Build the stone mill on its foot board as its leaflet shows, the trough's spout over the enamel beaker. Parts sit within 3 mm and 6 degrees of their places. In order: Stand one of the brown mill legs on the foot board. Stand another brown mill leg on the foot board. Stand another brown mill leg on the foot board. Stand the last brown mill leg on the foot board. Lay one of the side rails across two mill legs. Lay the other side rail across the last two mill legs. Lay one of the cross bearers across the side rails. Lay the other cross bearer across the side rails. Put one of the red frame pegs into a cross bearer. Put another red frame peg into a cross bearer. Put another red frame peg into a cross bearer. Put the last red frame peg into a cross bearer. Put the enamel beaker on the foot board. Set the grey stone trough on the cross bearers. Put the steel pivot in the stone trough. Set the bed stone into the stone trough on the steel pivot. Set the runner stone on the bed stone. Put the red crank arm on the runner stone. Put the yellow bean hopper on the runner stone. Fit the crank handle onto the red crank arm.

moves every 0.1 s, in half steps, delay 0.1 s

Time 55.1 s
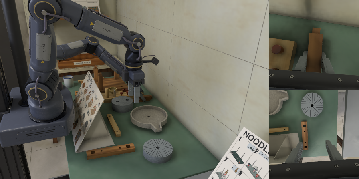C524 R500604458500600500533500406058e434511433 L517678609546587520540500408031e429584620

L489444507510518525500e503460491
L486448510511522529500e506468489
L483452511513524530500e509476488
L482452515513524528500
L482452515513522528500
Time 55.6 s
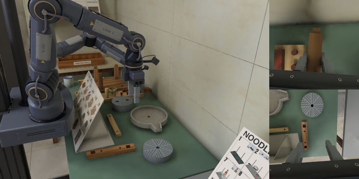C524 R500604458500600500533500406058e434511433 L515663611531593522523515404031e429573618

L480454520513522530500
L477458523513522530500
L472464530513522528500
L469468533513524528500
L467476537513524530500
